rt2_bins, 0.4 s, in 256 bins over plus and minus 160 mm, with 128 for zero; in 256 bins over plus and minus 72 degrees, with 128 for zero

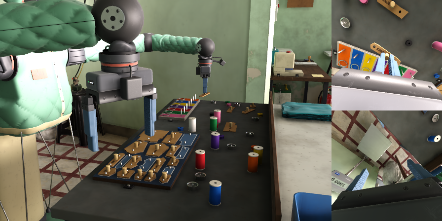R 842 -540 1042, 0 0 -100, 45 89 0, 110. L 662 518 906, 0 0 -100, 32 -95 0, 11. Camera 1153 -1034 1250, -40 88 -27, 91 41 -1

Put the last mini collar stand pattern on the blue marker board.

0 128 128 128 128 128 128 1 123 37 129 128 128 132 254
